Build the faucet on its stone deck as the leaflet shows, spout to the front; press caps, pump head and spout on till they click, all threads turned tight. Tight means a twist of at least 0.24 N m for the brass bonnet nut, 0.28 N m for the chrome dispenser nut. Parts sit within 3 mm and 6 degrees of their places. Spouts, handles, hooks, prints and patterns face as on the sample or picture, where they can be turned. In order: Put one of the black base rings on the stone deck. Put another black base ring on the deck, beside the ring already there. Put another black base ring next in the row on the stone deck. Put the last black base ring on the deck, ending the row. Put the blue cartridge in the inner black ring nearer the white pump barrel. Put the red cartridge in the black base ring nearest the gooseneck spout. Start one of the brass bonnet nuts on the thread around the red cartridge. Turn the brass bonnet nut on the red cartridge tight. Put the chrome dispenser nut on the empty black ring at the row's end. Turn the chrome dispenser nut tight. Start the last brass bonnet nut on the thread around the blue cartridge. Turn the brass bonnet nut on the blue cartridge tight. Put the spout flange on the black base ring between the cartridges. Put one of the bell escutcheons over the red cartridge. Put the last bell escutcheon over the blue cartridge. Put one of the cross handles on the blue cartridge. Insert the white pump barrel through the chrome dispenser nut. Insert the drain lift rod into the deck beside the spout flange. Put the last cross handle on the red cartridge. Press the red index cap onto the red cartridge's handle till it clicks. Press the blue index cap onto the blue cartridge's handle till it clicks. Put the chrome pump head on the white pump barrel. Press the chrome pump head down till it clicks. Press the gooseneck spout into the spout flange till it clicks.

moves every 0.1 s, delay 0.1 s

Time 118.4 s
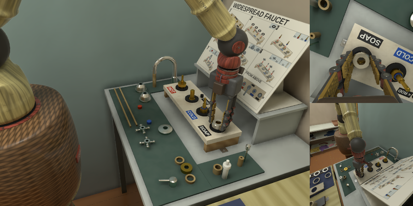C533 R554626416500600501439499580039e478486402

R500499500501519500500
R500499500501507500500
hold
hold
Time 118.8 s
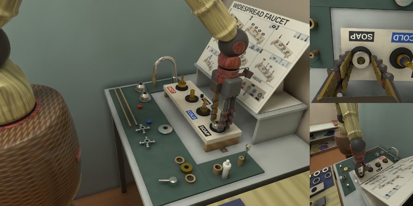C533 R555627417500600502460499592048e478486402

hold
hold
hold
R499499499500486500500
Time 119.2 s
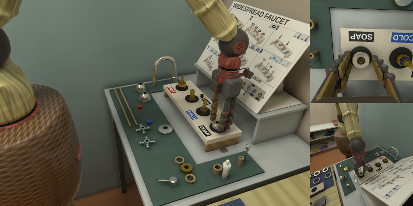C533 R554626417500600502460498592048e478486402

R499499499500471499500
R499498499501459499500
R499498499501451499500
R499498499501447499500
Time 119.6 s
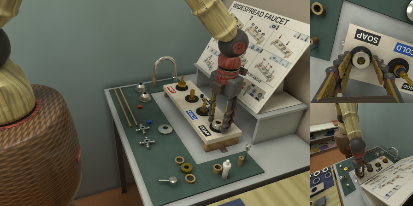C533 R554626417500600502423499564048e478486402

R499498499501446499500
R499498499501446499500
R499499499500446499500
R499499499500446499500
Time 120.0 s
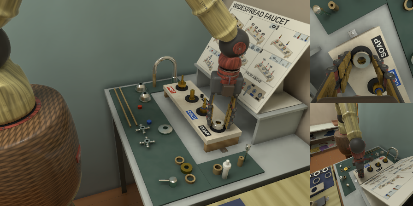C533 R554626417500600503400500498048e478486402

R499498499501446499500
R499498499501446499500
R499498499501446499500
R499498499501446499500
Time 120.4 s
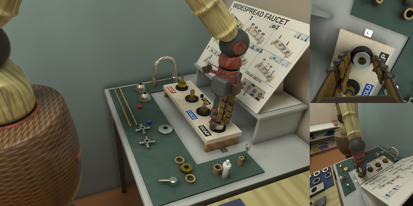C533 R554626417499600502432501426048e478486402

R500498499501446499500
R500498499500446499500
R499499499500446499500
R499499499501446499500
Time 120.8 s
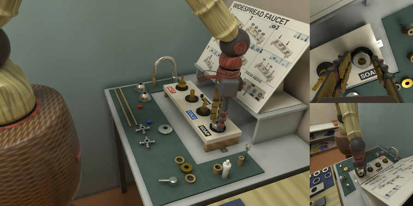C533 R555626417499600502517502401048e478486402

R499498499501446499500
R499498499501447499500
R499498499501446499500
R499498499501446499500
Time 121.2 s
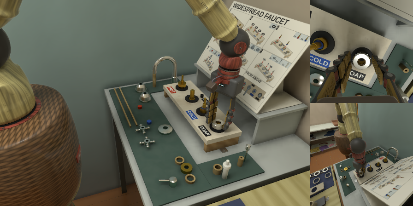C533 R554627417499600502583502444048e478487402

R499498499500446499500
R499498499500446499500
R499498499501446499500
R499498499501446499500
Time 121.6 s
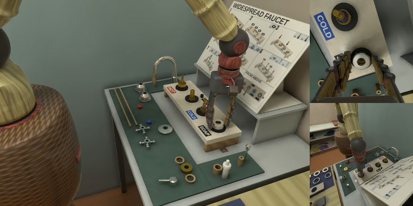C533 R554626417499600501599501512048e478486402

R499499499501446499500
R499499499501446499500
R499498499501448499487
R499498499501455499500
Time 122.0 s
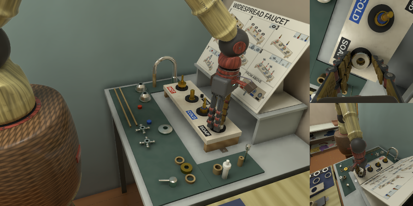C533 R554627417500600501552499586048e477486402

R499498499501465499500
R499498499500481500500
R499498499500494500500
hold
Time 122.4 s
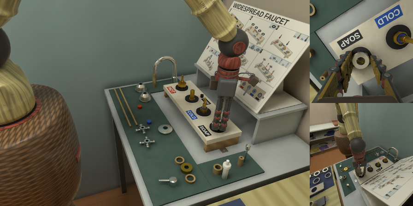C533 R554626416500600501512499599040e477486402

hold
R499498500500500500494
hold
hold
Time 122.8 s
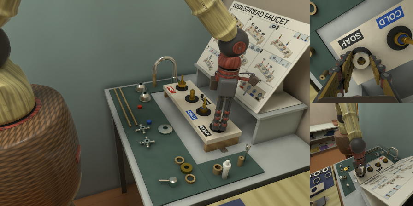C533 R554626416500600501512499599039e477486402

R499498500500514500500
R499498500500529500500
R499498500500542500500
R499498500499550500500
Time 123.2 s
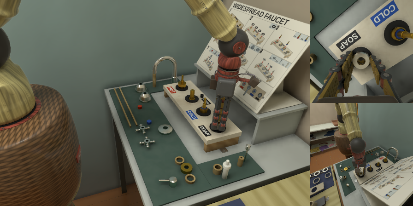C533 R554626416500600501538499592039e477486402

R499499500499554501500
R499498500499555501500
R499498500499555501500
R499498500499555501500
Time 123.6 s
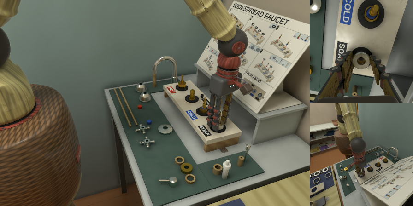C533 R554627416501600500593499538039e477486402

R499498500500555501500
R499498500500555501500
R499498500500555501500
R499498500500556501500
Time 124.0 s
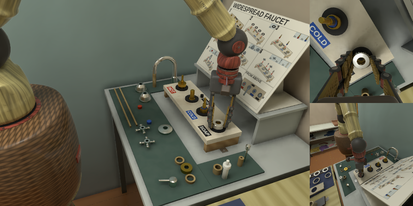C533 R554627416500600499591500459039e477486403

R499498500500556501500
R499498500500555501500
R499498500500555501500
R499498500500555500500
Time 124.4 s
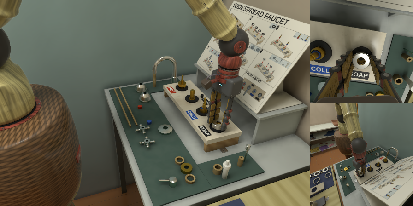C533 R554627416499600500533500406039e478487403

R499498500499555500500
R499498500499555500500
R500498500499555500500
R500498501499555501500
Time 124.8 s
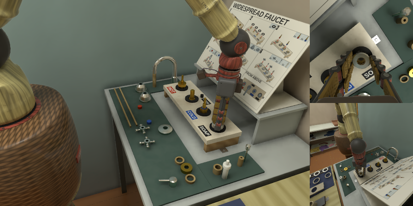C533 R554627416498600501455500411039e478487402

R500498501499556501500
R500498501499556501500
R500498500499555501500
R500498500499555501500
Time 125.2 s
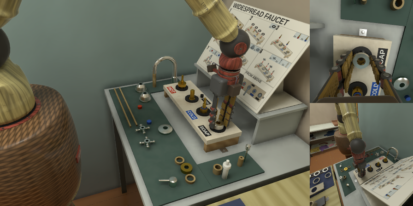C533 R554627416499600502404499472039e478487402

R500498500499555501500
R500498500499555501500
R500498500499555501500
R500498500500554500510
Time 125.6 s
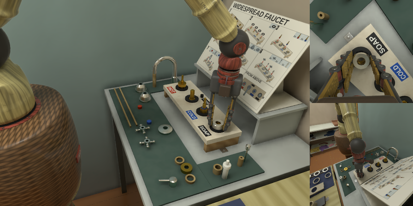C533 R554627416499600501413498550039e478487402

R500498500500546500509
R500498500500536500500
R500498500500520500500
R500498500500507500500
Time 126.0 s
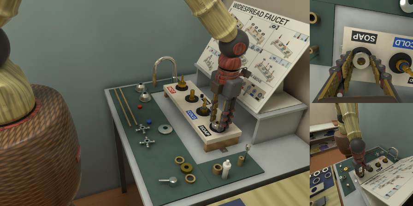C533 R554627416500600502458498591042e478486402

R499498499
hold
hold
hold
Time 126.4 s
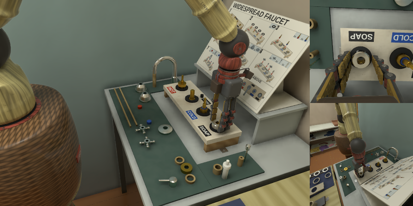C533 R554627417500600502460498591049e478486402

hold
hold
hold
R499499499500487500500
R499499499500472500500
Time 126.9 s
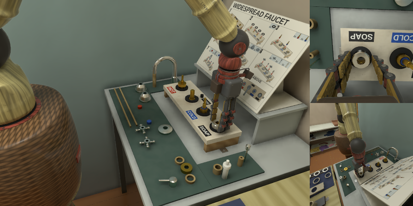C533 R554627417499600502458498591048e478486402

R499498499501459499500
R499498499501451499500
R499498499501447499500
R499498499501446499500
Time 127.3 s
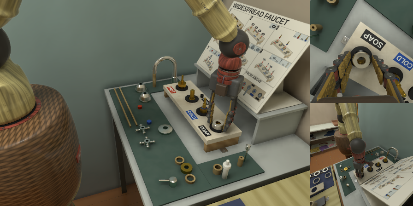C533 R554627417499600502408499538048e478487402

R499498499501446499500
R499498499501446500500
R499498499501446500500
R499499499501446499500
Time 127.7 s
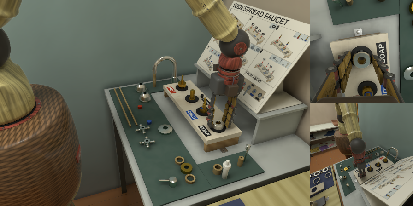C533 R555627417499600502409499459048e478487402

R498499499501446499500
R498498499501446499500
R499498499501446499500
R499498499501446499500
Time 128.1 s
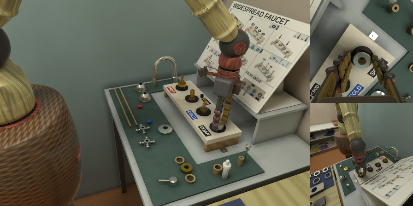C533 R554627417499600502467501406048e478487402

R499498499501446500500
R499498499501446500500
R499499499501446499500
R499499499501447499500
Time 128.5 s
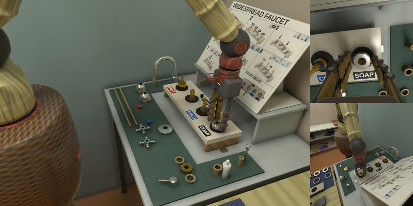C533 R554627417498600501536502407048e478487402

R499498499501447499500
R499498499501446499500
R499498498501446499500
R499498499501446499500
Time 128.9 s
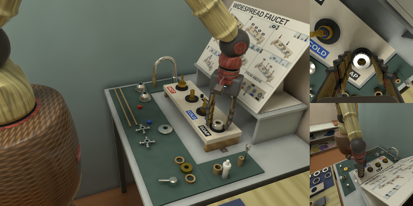C533 R554627417499600501592502462048e478487402

R500498499501446499500
R499499499501446499500
R499499499501446499500
R499498499501446499500
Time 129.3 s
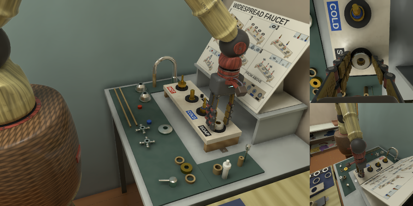C533 R554627417499600501587500549048e478487402

R499498499501446499500
R499498499501448499487
R499498499501455499500
R499498499501465499500
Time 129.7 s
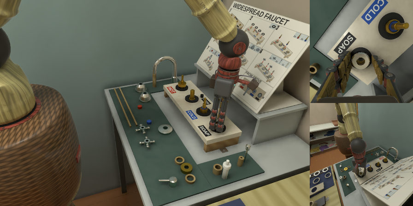C533 R554627417500600501529499596048e477487402

R499499499500481500500
R499498499500494500500
hold
hold
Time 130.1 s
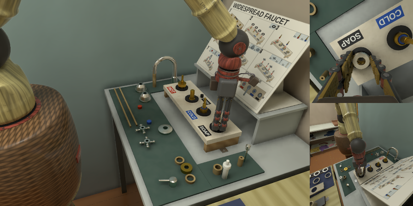C533 R554627416499600501512499599039e478487402

R500498500500500500494
hold
hold
R500498500500514500500
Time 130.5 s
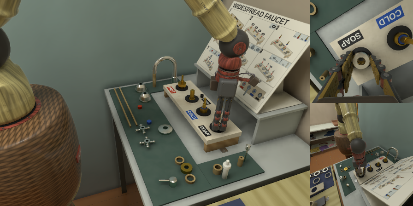C533 R554627416499600501512499599039e478487402

R499498500500529500500
R499498500499541500500
R499498500499550500500
R499498500499554500500
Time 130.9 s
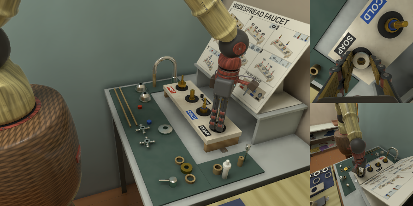C533 R554627416500600501555499583039e478487402

R499498500499555501500
R499498500499555501500
R499498500499555501500
R499498500499555502500
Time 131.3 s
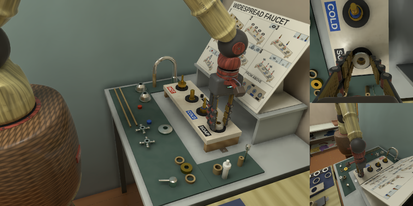C533 R554627416500600501598500518039e477487402

R499498500499555502500
R499498500499555502500
R499498500500555501500
R499498500500555501500
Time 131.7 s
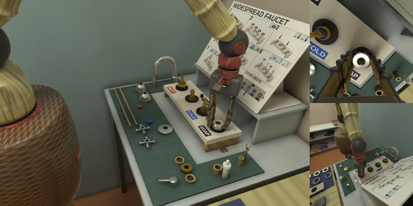C533 R554627416499600500574500433039e478487403

R499498500500555501500
R499498500500555501500
R499498500499555501500
R499498500499555501500
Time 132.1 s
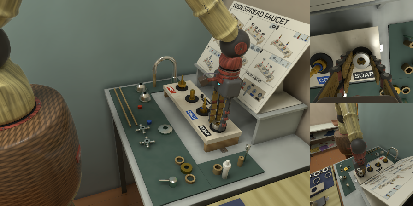C533 R554627416498600500513501401039e478487402

R499498501499555500500
R499498501499555500500
R500498501498555501500
R500498501498555501500
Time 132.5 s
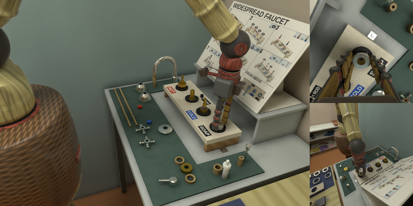C533 R554627416498600502437500422039e478487402

R500498501498555501500
R500498500499555501500
R500498500499555501500
R500498500499555501500
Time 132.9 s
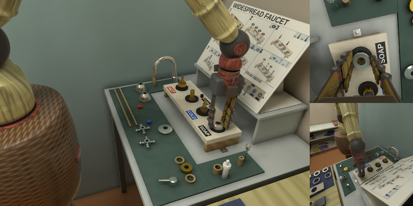C533 R554627416499600502400499502039e478487402

R500498500499555501500
R500498500499555501500
R500498500499553501510
R500498500500546501509
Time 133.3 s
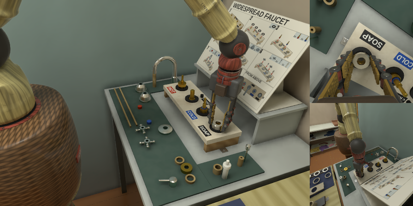C533 R554627416499600501432498573039e478487402

R500498500500536500500
R500498500500520500500
R500498500500507500500
hold
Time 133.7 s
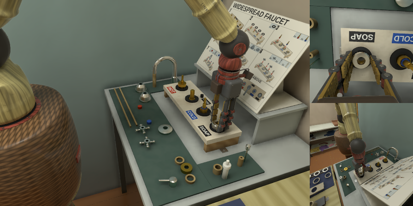C533 R555627417499600502459498591044e478487402

hold
hold
hold
hold
R499498499501488500500
